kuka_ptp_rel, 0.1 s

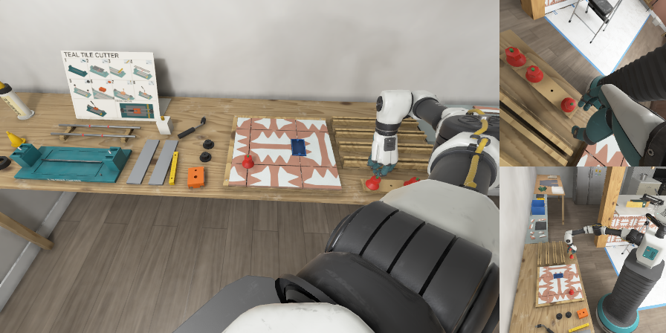R joints -19 79 40 -91 87 -16, 166 -722 104, 23 -22 -95, -79 52 -31, 40, tips 15 19 124, 24 74 125, 7 75 126, -10 40 66, -21 39 59. Torso joints 440. Base. Head -40 50. Camera 49 -57 706, 49 -41 -77, -64 -77 0

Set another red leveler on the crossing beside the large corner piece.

PTP_REL {A1 -0.60, A2 -0.60, A3 -0.66, A4 -1.03, A5 -0.87, A6 -6.09}
GRIP(39.7)
